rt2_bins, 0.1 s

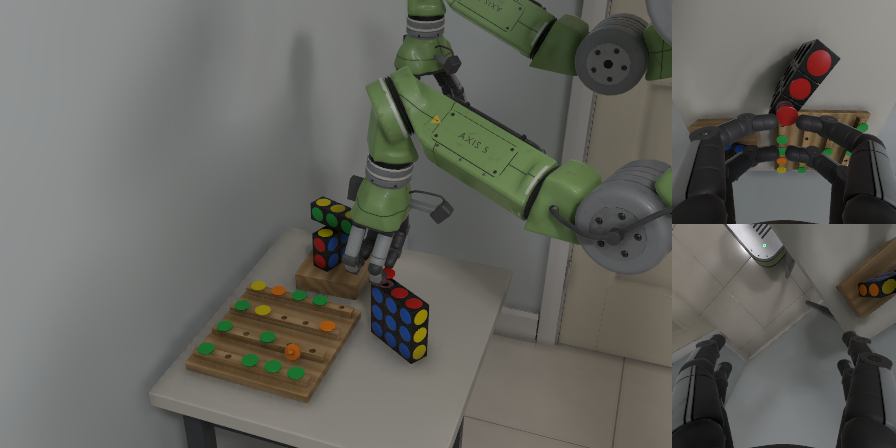R 460 -260 967, 0 0 -100, 65 76 0, 126, tips 18 -74 147, 18 74 147, -18 74 147, -18 -74 147. L 438 74 887, 14 0 -99, 4 100 0, 17, tips 19 19 131, 18 -14 131, -18 -12 129, -18 9 129. Base. Camera 156 949 1518, 31 -80 -52, -94 -35 -2

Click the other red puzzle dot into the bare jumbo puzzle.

0 128 128 128 128 128 128 0 128 128 128 128 128 128 128 128 128 128 128 128 128 128 126 132 129 128 252 128 128 128 128 128 128 128 128 128 128 128 128 128 128 128
